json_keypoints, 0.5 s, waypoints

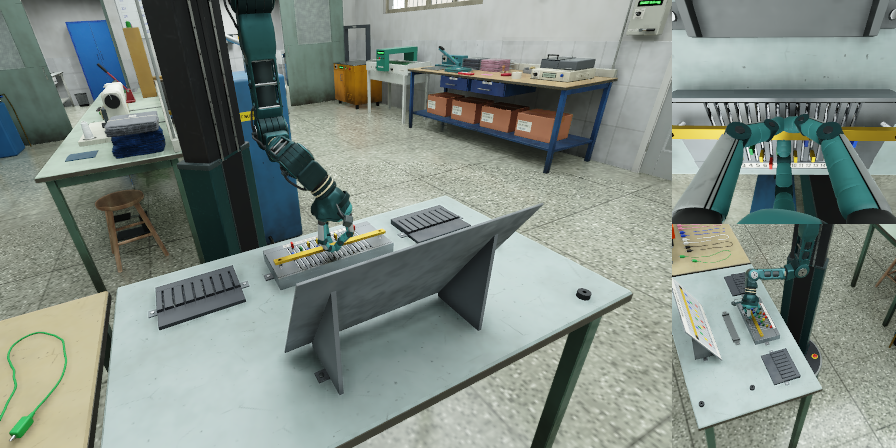R 309 -190 880, -2 3 -100, -98 -20 1, 8, tips 0 -6 151, 5 3 150, -21 12 152. Base. Camera 568 -937 1375, -28 83 -48, 96 28 -6
{"arm": {"points": [311.3, -193.5, 1000.1, 322.5, -186.9, 880.0, 295.3, -192.5, 880.4], "thumb": [0.0, -5.7, 150.7], "index": [5.5, 3.2, 149.5], "middle": [-21.2, 12.3, 152.0]}, "base": [0.0, 0.0, 0.000]}

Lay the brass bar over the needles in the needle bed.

{"arm": {"points": [311.5, -193.7, 990.3, 328.6, -185.8, 870.2, 289.8, -193.9, 870.6], "thumb": [0.0, 17.0, 134.1], "index": [-21.3, -11.7, 125.9], "middle": [11.6, -6.6, 129.1]}, "base": [0.1, 0.0, 0.000]}
